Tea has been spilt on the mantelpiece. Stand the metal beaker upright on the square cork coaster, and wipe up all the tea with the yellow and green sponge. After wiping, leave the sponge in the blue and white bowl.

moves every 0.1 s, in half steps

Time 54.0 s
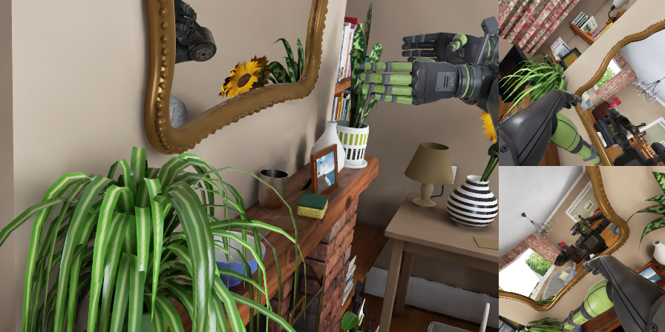C516 R605530631424507435435502576096t515488623i521606624m504606625r487607622l472604602e662562708 L562537555416507554554501584096t515512623i521394624m504394625r487393622l472396602e612560482

R504498500 L504498500
L499508503500504500500
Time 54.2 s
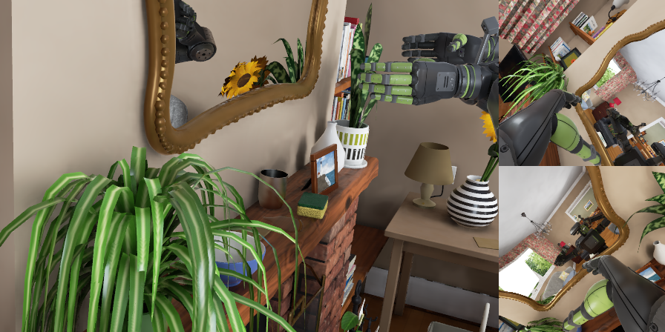C516 R605530631424508435435502576096t515488623i521606624m504606625r487607622l472604602e662562708 L562538555416507554554501584096t515512623i521394624m504394625r487393622l472396602e612560482

L490524508500510500500
L478548514500516500500
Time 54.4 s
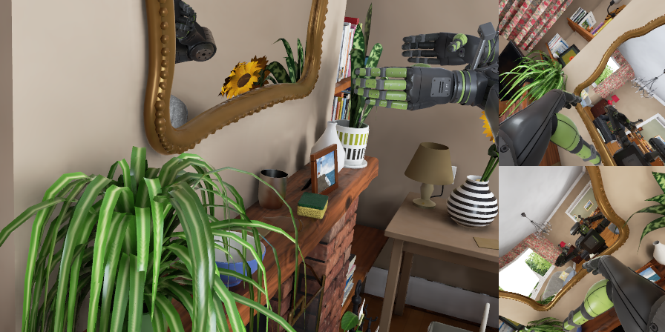C516 R605530631424508435435502576096t515488623i521606624m504606625r487607622l472604602e662562708 L560541557419507558558501581096t515512623i521394624m504394625r487393622l472396602e613562480

L467570518498522501500
L462584518498528501500
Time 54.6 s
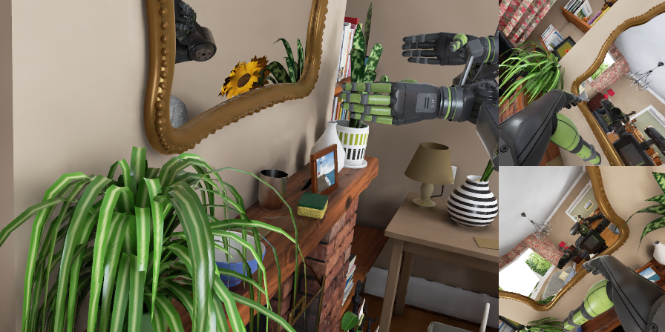C516 R605530631424508435435502576096t515488623i521606624m504606625r487607622l472604602e662562708 L556550559425508565565501576096t515512623i521394624m504394625r487393622l472396602e615568478

L464592517497530499500
L471598514497530499500
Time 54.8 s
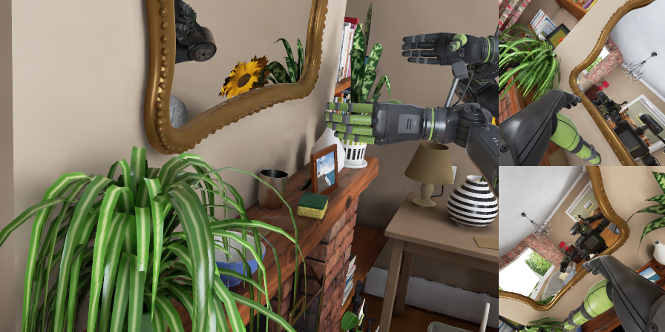C516 R605530631424508435435502576096t515488623i521606624m504606625r487607622l472604602e662562708 L552561561433508573574501568096t515512623i521394624m504394625r487393622l472396602e618575474

L479600511497528499500
Re500498500 L487602505497526499500e546554476
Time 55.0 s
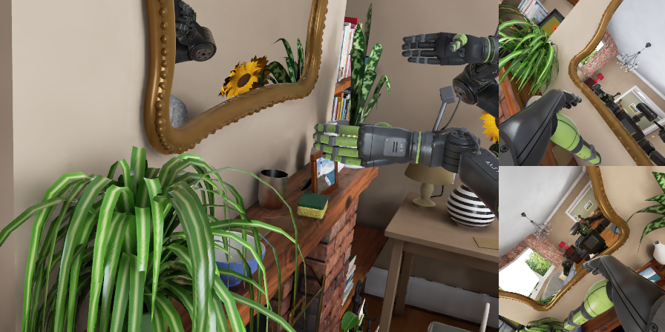C516 R605530631424508435435502576096t515488623i521606624m504606625r487607622l472604602e662562708 L551572562440509580580502560096t515512623i521394624m504394625r487393622l472396602e623581471

L494604500496526500500e548558480
L503608497495526498500e553570482
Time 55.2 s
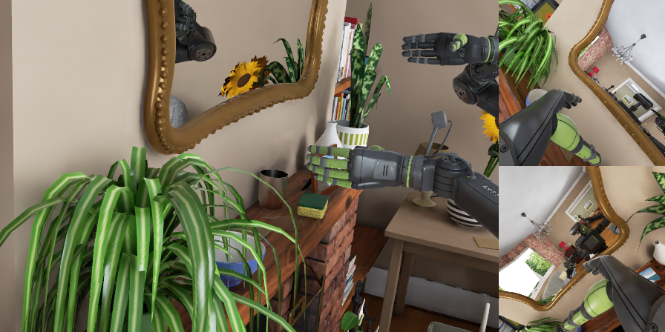C516 R605530631424508435435502576096t515488623i521606624m504606625r487607622l472604602e662562708 L550584562449511585586502551096t515512623i521394624m504394625r487393622l472396602e628587469

L511608491492522497500e556582489
L513602490490518498500e555584496
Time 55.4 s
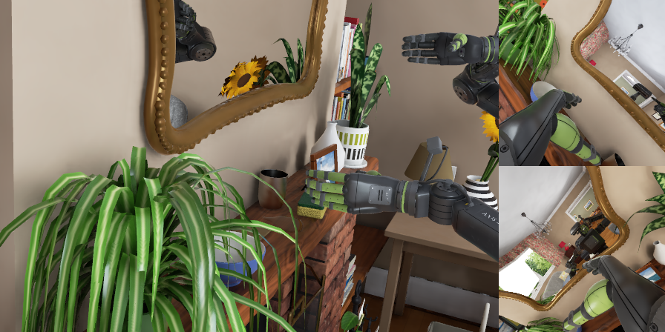C516 R605530631424508435435502576096t515488623i521606624m504606625r487607622l472604602e663562708 L552596561456513589590503544096t515512623i521394624m504394625r487393622l472396602e634596467

L515604494490518498500e552580504
L495590504486512497500e517556510
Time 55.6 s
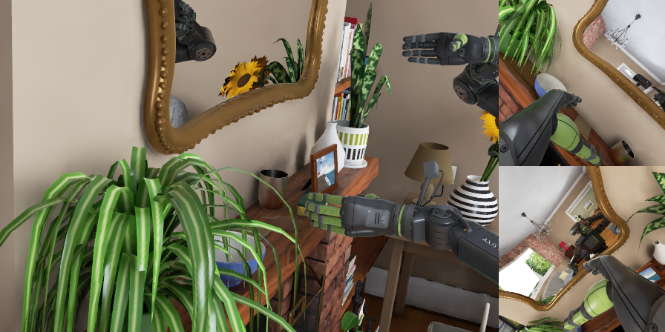C516 R605530631424508435435502576096t515488623i521606624m504606625r487607622l472604602e663562708 L553607561461517591592503539096t515512623i521394624m504394625r487393622l472396602e640605468

L462568518481502495500e461518516
L447540529479496496500e428486519
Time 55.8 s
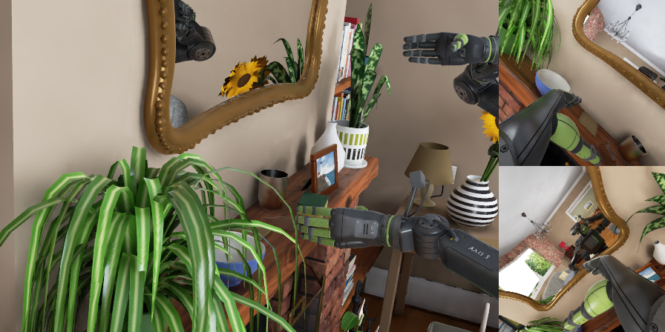C516 R605530631424508435435502576096t515488623i521606624m504606625r487607622l472604602e663562708 L548614564462524589592505538096t515512623i521394624m504394625r487393622l472396602e636608470

L451512529483492496500e431482520
L459494526490490496500e444502526
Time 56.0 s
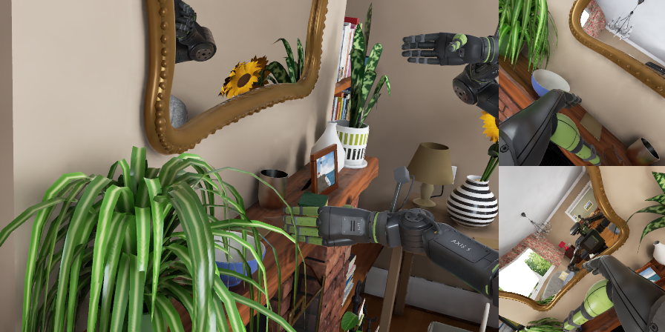C516 R605530631424508435435502576096t515488623i521606624m504606625r487607622l472604602e663562708 L542615567460529587591506541096t515512623i521394624m504394625r487393622l472396602e628606472

L463486524490490498500e453526533
L461484531490490498500e450552551
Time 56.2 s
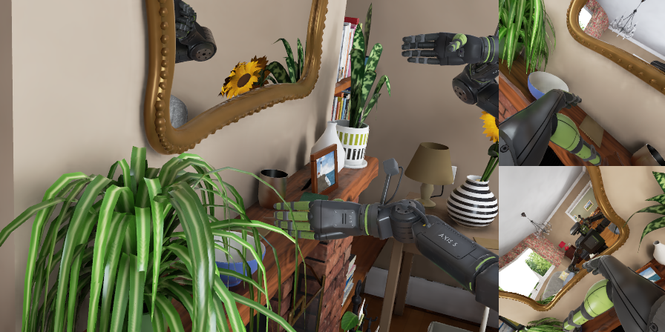C516 R605530631424508435435502576096t515488623i521606624m504606625r487607622l472604602e662562708 L538614569457533584590507544096t515512623i521394624m504394625r487393622l472396602e623609476

L456478549490486498500e436578581
L451472568488484496500e421578611
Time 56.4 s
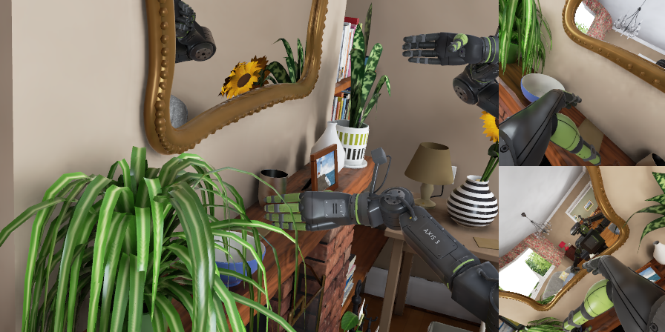C516 R605530630424508435435502576096t515488623i521606624m504606625r487607622l472604602e662562708 L532612575453537580587507548096t515512623i521394624m504394625r487393622l472396602e617617484

L453470585484482494500
L462472596484480494500
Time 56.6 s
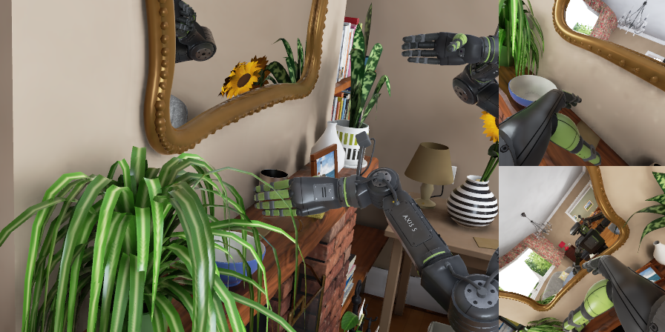C516 R605530631424508435435502576096t515488623i521606624m504606625r487607622l472604602e663562708 L526609585449543574584508553096t515512623i521394624m504394625r487393622l472396602e607624498

L479478604484478494500
L495486606484476494500
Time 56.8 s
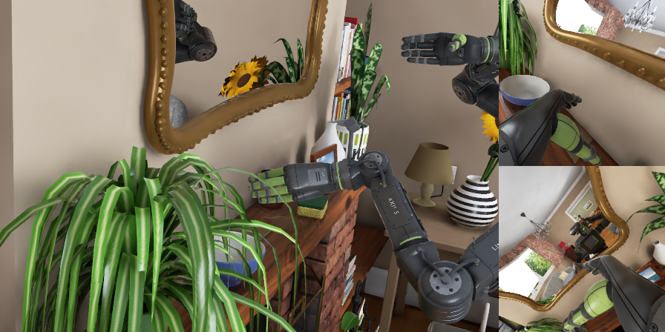C516 R605530631424508435435502576096t515488623i521606624m504606625r487607622l472604602e663562708 L524608597444549567580510560096t515512623i521394624m504394625r487393622l472396602e598626514

L513494608486476493500e456496642
L527502606488478492500t500499500i500501500r500501500e470488634
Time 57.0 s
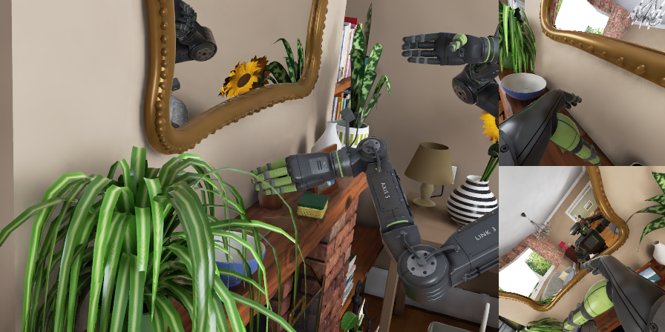C516 R605530631424508435435502576096t515488623i521606624m504606625r487607622l472604602e663562708 L526608608440554559575511566096t515512623i521394624m504394625r487393622l472396602e593626530

L538506601488480492500m500501500e485488630
R502498499 L545510596488480492500i500502501m500501500r500503500l500502501e498486624
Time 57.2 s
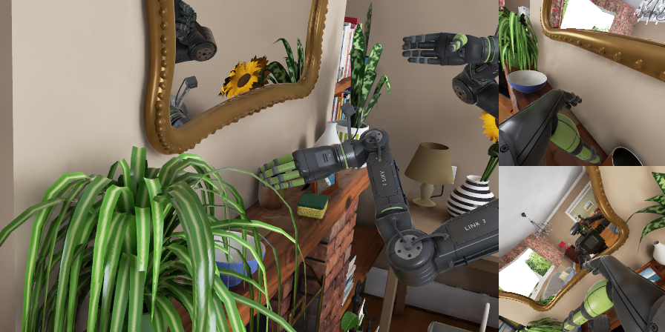C516 R605530631424507435435502576096t515488623i521606624m504606625r487607622l472604602e663562708 L530609619437558552570512571096t515511623i521396624m504394625r487394622l472396602e591624544

L549510590489482494500t500499501m500503500r500502500e507482614
L547508582491484493500t500498501i500502501m500503500r500502500e512482601
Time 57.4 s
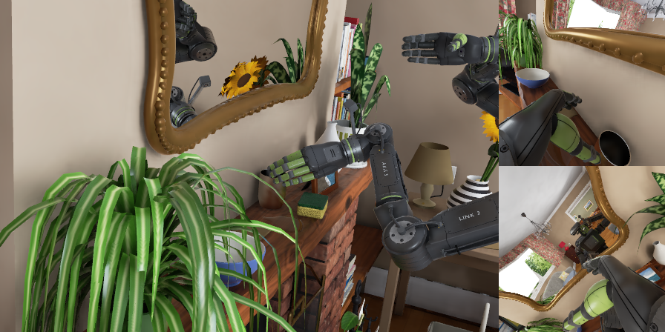C516 R605530631424507435435502576096t515488623i521606624m504606625r487607622l472604602e662562708 L535611629435562545565514575096t515511623i521396625m504396625r488396622l472398603e592622557

L538506560493488494500e513484577
L526504537496494495500
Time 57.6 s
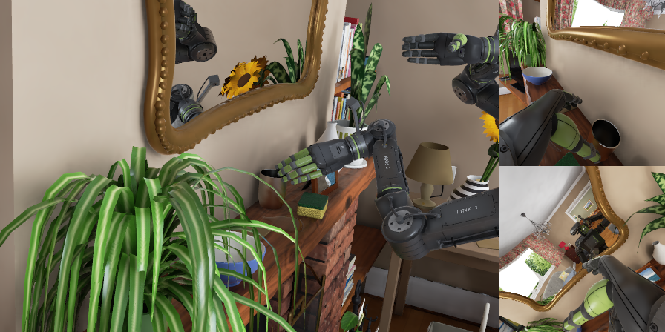C516 R605530632424507435435502576096t515488623i521606624m504606625r487607622l472604602e663562708 L539611635435564541562514577096t515509624i521397625m504397625r488397622l472398603e593621566

L513500514499498498500l500501500
hold
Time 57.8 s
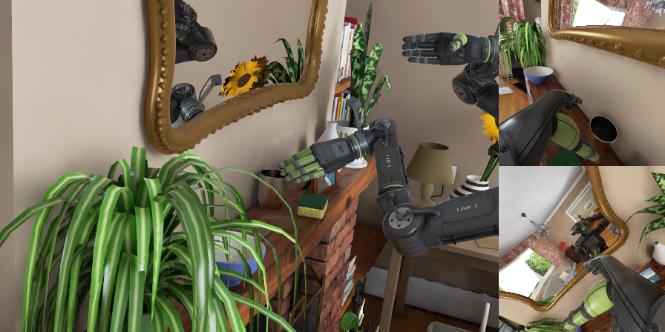C516 R605530631424507435435502576096t515488623i521606624m504606625r487607622l472604602e663562708 L540612636435564540562514577096t515509624i521398625m504397625r488397622l472399603e594620569

L500500496500500500500l500500501
Ll500499500
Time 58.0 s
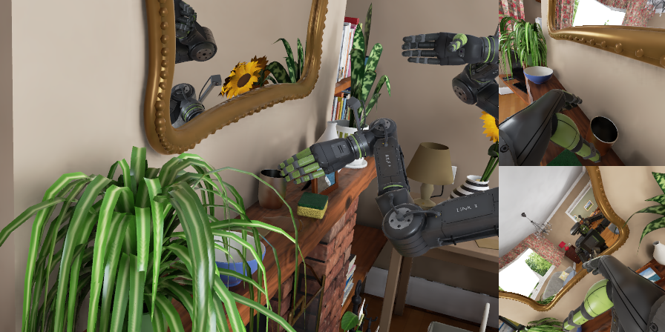C516 R605530631424507435435502576096t515488623i521606624m504606625r487607622l472604602e662562708 L539612636435564540562514577096t515509624i521398625m504397625r488397622l472398603e594620569

L500500500t500499500i500499499r500501500
L492510508i500501500l500501501
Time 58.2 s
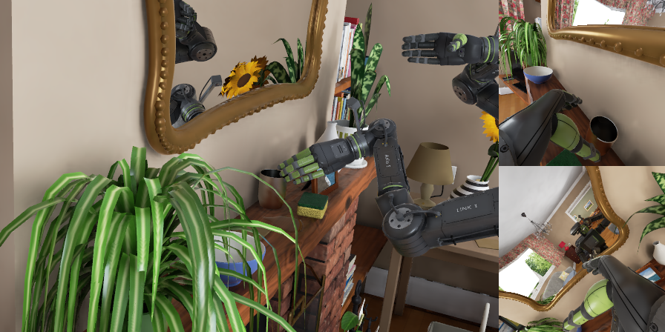C516 R605530631424507435435502576096t515488623i521606624m504606625r487607622l472604602e663562708 L539612636435564540562514577095t515508624i521399626m504397625r488397622l472398603e594620569

L482522514r500502500
L473534522t500495501i500499500m500502500r500501500
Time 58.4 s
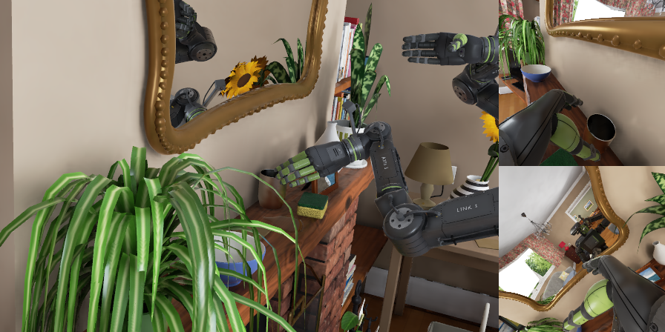C516 R605530631424507435435502576096t515488623i521606624m504606625r487607622l472604602e663562708 L536615638435564540562514577093t515508624i521402627m504397625r488398622l472399604e595620570

L467542529t500498500i500498499m500504500r500503500l500502501
L467538529i500499499r500502500
